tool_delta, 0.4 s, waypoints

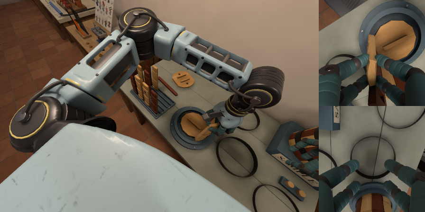R 453 387 25, 0 100 0, -63 0 -77, 35, tips 19 -26 131, 19 26 131, -19 26 131, -19 -26 131. L 213 394 145, 1 100 -1, -22 1 98, 4, tips 18 11 129, 19 -9 130, -19 -9 130, -19 10 130. Base. Head 32 59. Camera 628, 0 86 51, 100 0 0

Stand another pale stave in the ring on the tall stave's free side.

R500500500500500500501t500500500i500500500m500500500r500500500 L497500513500500500496t500476485i500538471m500539469r500461469 B500500500
